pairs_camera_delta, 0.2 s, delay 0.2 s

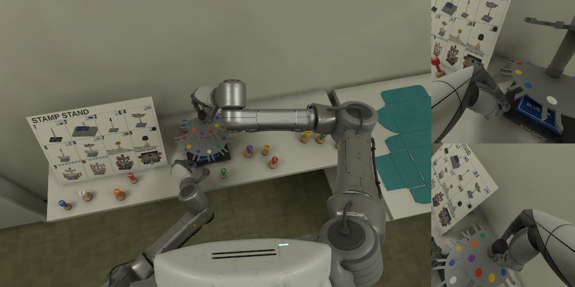R -43 -103 1063, -1 45 89, -70 -64 32, 15, tips 15 29 134, 17 74 135, 6 47 76, -11 44 67. L -92 79 1202, 34 -17 93, 86 46 -23, 0, tips 18 -46 133, 18 -55 136, 7 -48 68, -11 -46 60. Base. Camera 1144, 0 -44 -90

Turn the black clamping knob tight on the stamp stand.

R: position x=-2 y=-1 z=+0 rotation rx=+0.0 ry=+20.7 rz=+40.7 grip=-15 thumb thumb_x=+1 thumb_y=+18 thumb_z=-5 index index_x=+2 index_y=-18 index_z=-5 middle middle_x=+0 middle_y=+0 middle_z=-4 ring ring_x=+0 ring_y=+1 ring_z=-4 | L: position x=-2 y=+3 z=+8 rotation rx=-0.4 ry=-0.4 rz=+0.0 thumb thumb_x=+2 thumb_y=-19 thumb_z=-8 index index_x=+4 index_y=+22 index_z=-10 middle middle_x=+0 middle_y=+0 middle_z=+0 ring ring_x=+0 ring_y=+1 ring_z=+1 | base forward=+0 left=+0 turn_left=+0.0
